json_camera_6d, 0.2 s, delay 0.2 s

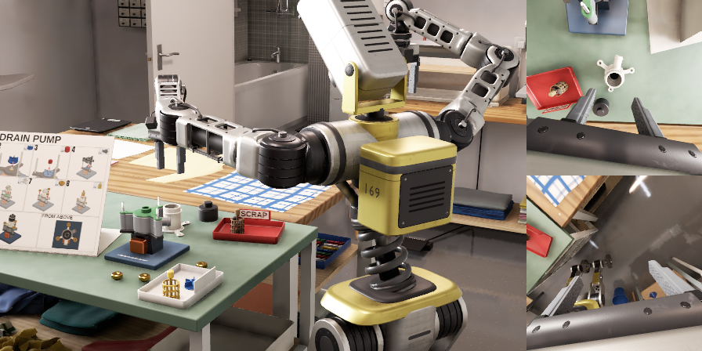R 349 -225 2051, 0 96 27, 85 -14 51, 110. L -240 -23 2014, 0 96 27, -79 -17 58, 61. Base. Camera 704, 0 -96 -27
{"right": {"position": [0.349, -0.225, 2.051], "rotation": [-0.531, -0.233, 0.815, 0.848, -0.143, 0.511], "gripper": 0.110}, "left": {"position": [-0.240, -0.023, 2.014], "rotation": [-0.609, 0.217, -0.763, -0.793, -0.169, 0.585], "gripper": 0.061}, "base": [0.000, 0.000, 0.000]}

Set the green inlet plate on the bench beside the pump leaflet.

{"right": {"position": [0.349, -0.225, 2.051], "rotation": [-0.531, -0.233, 0.815, 0.848, -0.143, 0.511], "gripper": 0.110}, "left": {"position": [-0.248, -0.047, 1.967], "rotation": [-0.571, 0.224, -0.790, -0.821, -0.161, 0.548], "gripper": 0.046}, "base": [0.000, 0.000, 0.000]}
